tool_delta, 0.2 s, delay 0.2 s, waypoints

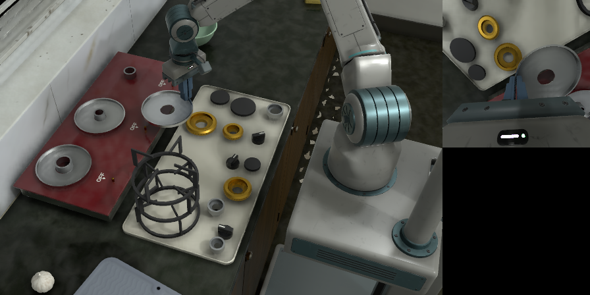R -84 949 1056, 0 100 0, -72 0 -70, 3. Camera 1067, 1 74 67, 100 -1 0

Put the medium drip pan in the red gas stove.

R381477487501499519497
